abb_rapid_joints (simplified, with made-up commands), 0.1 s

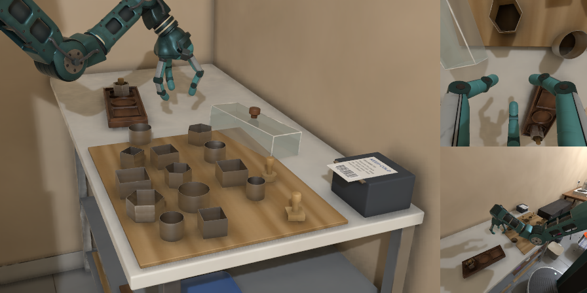R joints 15 34 85 -34 -92 -128, 565 -191 106, 7 -2 -100, -27 96 -4, 63, tips 0 -40 152, 34 20 153, -34 20 153. Torso joints 667. Camera -629 -808 541, 85 35 -40, 39 -92 2
MoveAbsJ [14.7,33.8,85.3,-33.9,-91.5,-128.3], v10, fine, tool0;
g_MoveTo 62.6;
Set_thumb [0.0,-39.7,152.4];
Set_index [34.4,19.9,152.7];
Set_middle [-34.1,19.7,152.6];
Set_torso [666.8];

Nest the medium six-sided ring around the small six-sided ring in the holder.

MoveAbsJ [20.5,30.8,90.7,-33.9,-93.3,-131.1], v400, fine, tool0;
g_MoveTo 62.4;
Set_thumb [0.0,-39.8,152.3];
Set_index [34.6,20.4,152.2];
Set_middle [-34.1,20.1,152.5];
